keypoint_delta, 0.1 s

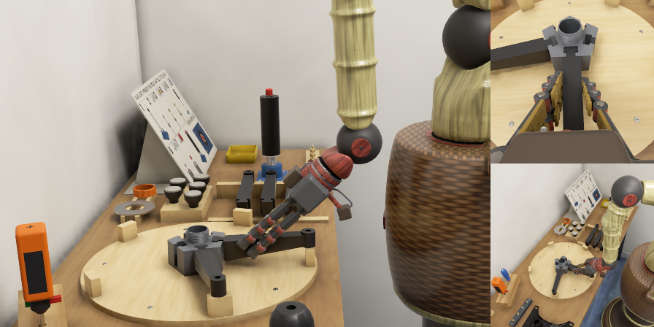R -8 522 1273, -72 69 7, 9 -1 100, 29. Base. Camera 582, -1 28 96, 100 4 0

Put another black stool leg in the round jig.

R501502500501501511499501490 B500500500
